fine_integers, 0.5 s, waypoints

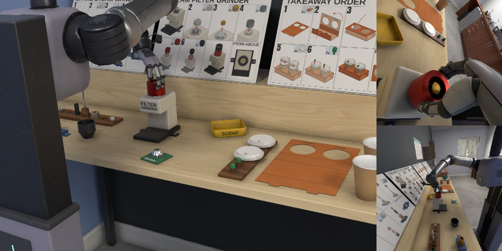R 474 -16 173, 0 1 -100, -52 -85 -1, 52, tips 14 8 105, 20 73 105, 4 72 105, -9 36 47. Base. Camera -827 -889 603, 81 47 -35, 49 -87 -5
47368,-1620,17269,-30178,8464,-8,5204,1399,791,10452,1995,7300,10519,449,7209,10498,-884,3643,4691,0,0,0

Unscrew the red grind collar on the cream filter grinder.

47444,-1741,17331,-29214,-11674,-31,3735,1399,4191,9652,1832,5609,10382,493,5506,10120,-883,3651,4693,7,18,3
